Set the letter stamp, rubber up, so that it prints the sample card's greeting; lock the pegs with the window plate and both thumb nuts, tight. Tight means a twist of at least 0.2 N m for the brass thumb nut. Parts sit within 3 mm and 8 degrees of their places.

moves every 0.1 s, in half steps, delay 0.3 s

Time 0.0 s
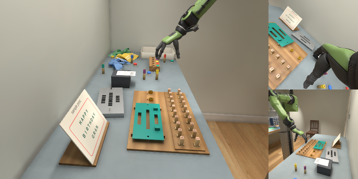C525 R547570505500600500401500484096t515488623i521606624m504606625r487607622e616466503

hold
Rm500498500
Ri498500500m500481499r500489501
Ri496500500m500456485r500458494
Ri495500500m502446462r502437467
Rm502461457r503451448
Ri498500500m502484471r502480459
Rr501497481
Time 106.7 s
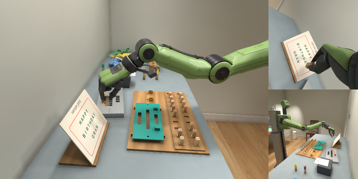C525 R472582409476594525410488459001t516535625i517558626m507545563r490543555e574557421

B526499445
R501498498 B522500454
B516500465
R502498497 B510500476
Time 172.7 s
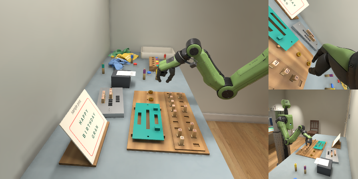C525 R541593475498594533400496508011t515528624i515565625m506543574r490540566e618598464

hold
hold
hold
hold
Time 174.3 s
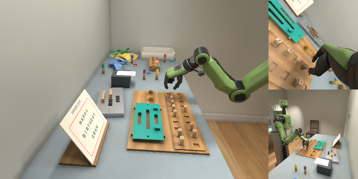C525 R549604475498595532400495507013t515527624i515566626m506543574r490540566e632602463

R501512498500500500500
hold
R500500500
hold
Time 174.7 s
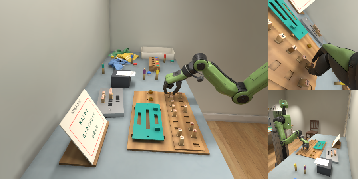C525 R548610475498595532400496507013t515527624i515566626m506543574r490540566e635604462

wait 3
Rt500505500i500495500
hold
Rt500505500i500494500
Rt500504500i501494500
Rt500504500i501494500
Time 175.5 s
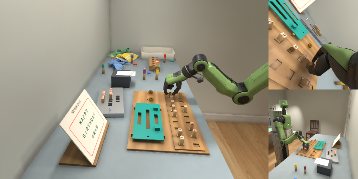C525 R549611475498595532400495507009t515530624i515564626m506543574r490540566e635604462

Rt500504500i501494500
Rt501504499i501494498r500500499
Rt501510497i501490496m500500497r500500497
Rt501515495i502486494
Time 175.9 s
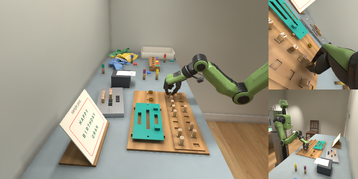C525 R548611475498595532400495507003t515533625i516559626m506543574r490540566e635604462

Rm500500497r500500497
R498490499t502516495i503485495m500500497r500500497
R498470499m500500497r500500497
R494446501502500501500m500500497r500500497
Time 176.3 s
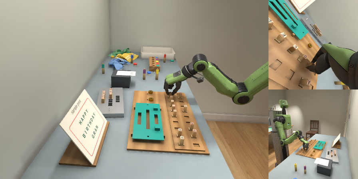C525 R548611475498595532400495507001t515534624i516557625m506544571r490540563e635604462

R489430504
R471428515503502502500i501485494m500500497r500501497
R444434530502502504500
R421450543502502504500m500500497
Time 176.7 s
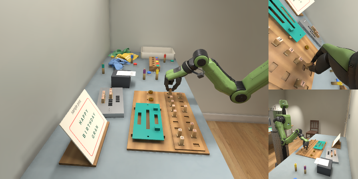C525 R548603475497595532400495507001t515535624i517557626m506544568r490540559e632602462

R411466550502502504500t503515495r500501499
R408480550501502506500
R409488549500502507500m500501498r500501499
R413492547500502507500
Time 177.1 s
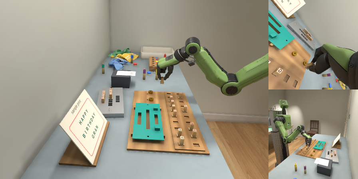C525 R535591481496594534401493509001t515534625i516557626m507544565r490541557e619593464

R421496543500500507500
R444500530
R473500515
R493502502500500503500
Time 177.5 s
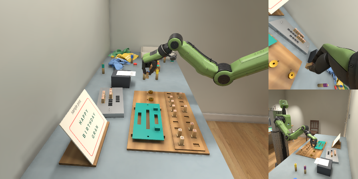C525 R516588492494594533401490511002t515534625i516557626m507545563r490542556e608580465

R500500500
hold
R500500500 B504500505
B516500519
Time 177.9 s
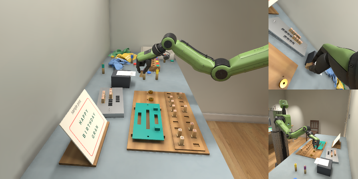C525 R511588494492594533401488510002t515534625i516557626m507545563r490542556e604574465

R497502498 B532501538
R491506495 B544502552
R489508494 B549502556
B544502549
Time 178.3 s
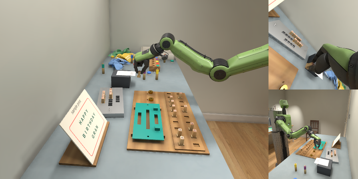C525 R504587489490594533401487507002t515534625i516557626m507545563r490542556e600574464

B531501536
R508494503 B513500517
R511492506
hold
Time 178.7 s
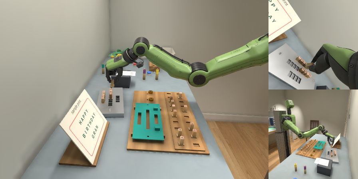C525 R471589458486594531401488492002t515534625i516557626m507545563r490542556e572574449

hold
hold
hold
hold
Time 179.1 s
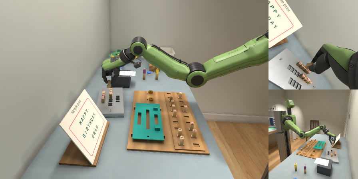C525 R470588456485594531401487491002t515534625i516557626m507545563r490542556e567574446

hold
hold
hold
hold
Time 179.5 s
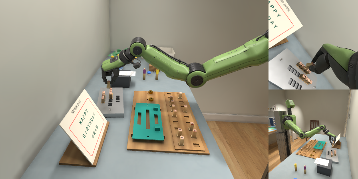C525 R470588456485594531401487491002t515534625i516557626m507545563r490542556e567574446

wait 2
R504522518502504501500
R507544533502506501500
R507556530500506500500
R504554518500504500500
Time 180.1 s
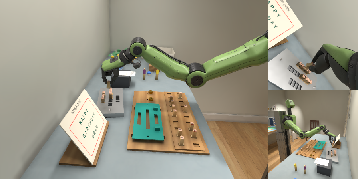C525 R470588456485594531401487491002t515534625i516557626m507545563r490542556e567574446

R504550508
R502544504500502500500
R500534503
R500526500
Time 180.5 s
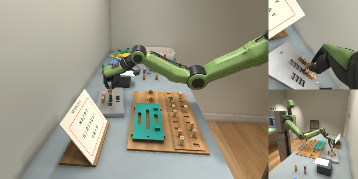C525 R471598461486594532401487494002t515534625i516557626m507545563r490542556e570579449

R501514498500500500500
hold
hold
hold
